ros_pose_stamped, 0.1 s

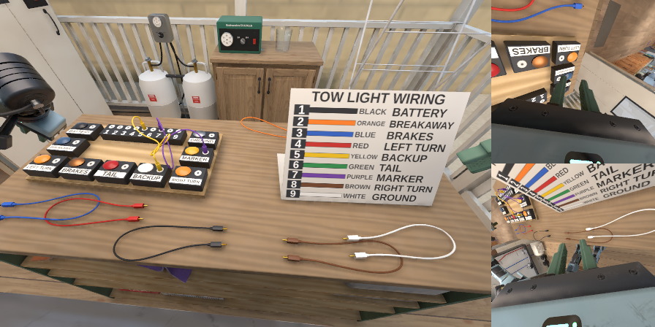R 424 -342 1120, 10 58 -81, 3 -82 -58, 26. L 515 556 1046, 22 65 -72, 3 74 68, 26. Base. Head 5 47. Camera 177 7 1346, 68 6 -73, 8 -100 0
right_pose: {position: {x: 0.4236, y: -0.3418, z: 1.1195}, orientation: {x: -0.952, y: -0.001, z: -0.052, w: 0.303}}
right_gripper: {position: 0.0255}
left_pose: {position: {x: 0.5146, y: 0.5559, z: 1.0459}, orientation: {x: 0.054, y: 0.927, z: 0.359, w: 0.098}}
left_gripper: {position: 0.0256}
base: {forward: 0.0000, left: 0.0000, turn_left: 0.000}
head: {pan: 0.083, tilt: 0.822}

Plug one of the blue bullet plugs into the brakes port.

right_pose: {position: {x: 0.4236, y: -0.3416, z: 1.1194}, orientation: {x: -0.952, y: -0.001, z: -0.052, w: 0.302}}
left_pose: {position: {x: 0.4861, y: 0.5803, z: 1.0411}, orientation: {x: -0.119, y: 0.921, z: 0.348, w: 0.130}}
base: {forward: -0.0001, left: 0.0000, turn_left: 0.000}
